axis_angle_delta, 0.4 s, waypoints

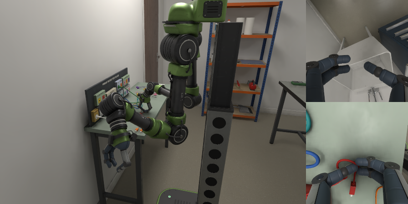R 413 -364 865, 0 1 -100, -99 10 0, 0, tips 0 -6 130, 12 5 131, -12 6 131. L 253 521 1052, 9 28 -96, -85 52 7, 27, tips 0 22 129, 12 -21 131, -12 -21 130. Base. Camera -27 1039 1544, 24 -90 -37, -97 -26 0

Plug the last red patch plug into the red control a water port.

right position: -0.1 0.0 -0.1; rotation: -0.16 0.76 0.63 0.1; thumb: 0.0 1.0 -0.6; index: 0.0 -0.6 -0.4; middle: 0.0 -0.7 -0.4
left position: 0.0 0.0 0.0; gripper: 2.7; thumb: 0.0 0.1 0.1; index: 0.0 -0.1 0.0; middle: 0.0 0.0 0.0
base: 0.0 0.0 0.0
